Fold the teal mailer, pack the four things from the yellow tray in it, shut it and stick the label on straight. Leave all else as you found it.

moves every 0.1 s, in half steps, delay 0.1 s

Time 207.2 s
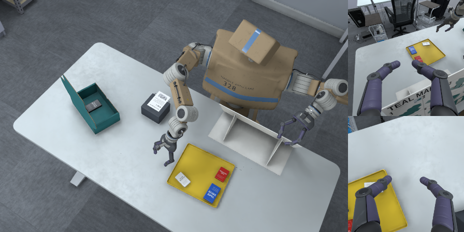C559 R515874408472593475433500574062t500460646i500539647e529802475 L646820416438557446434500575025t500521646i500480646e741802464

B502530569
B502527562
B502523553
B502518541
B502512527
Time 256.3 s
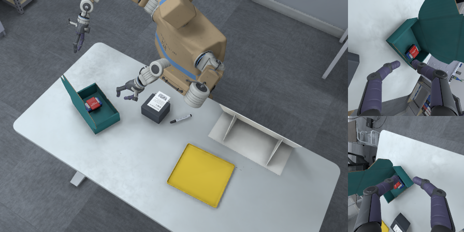C559 R392843552471582451514554583030t500476647i500523646e427794639 L455854488442581505419442490025t500521646i500480646e543801458

R536472406482508496500 L475528510532470493500
R535472408482508496500e512490435 L477526511532470493500
R534472406482508496500 L478528509532470493500
R534472406482508496500 L480526508532470493500
R532474407483508494500 L482524509532470493500
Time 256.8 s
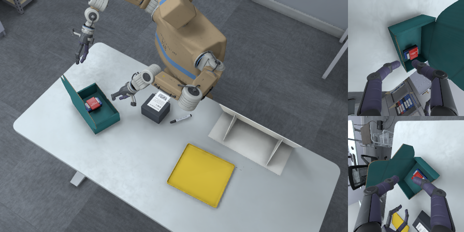C559 R402836524471575440524566571030t500476647i500523646e431791619 L448863490445582514425458449025t500521646i500480646e535809458

R526474404483508494500 L482524509531470495500
R510474405486506498500 L480530508524476496500
R491478413 L480536508517486497500
R477482427 L488542507509492500500
R473484445 L496542503
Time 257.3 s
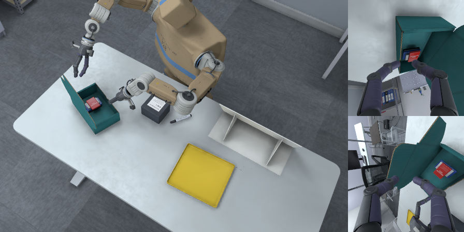C559 R403831501471570435529571564030t500476647i500523646e438792601 L443871492445581521434474429025t500521646i500480646e532816458

R483488470 L503526504500500500500
hold
R499496506
hold
R498498504 L502500501
